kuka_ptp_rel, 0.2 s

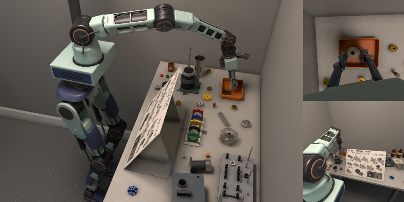R joints -13 74 25 51 -33 45 20, 714 286 49, 25 9 -96, 32 -95 -1, 48. Torso joints 427. Base. Camera 697 -1123 1109, -22 71 -66, 95 30 0

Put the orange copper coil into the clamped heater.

PTP_REL {A1 0.14, A2 -0.98, A3 0.08, A4 0.62, A5 0.18, A6 0.37, A7 0.01}
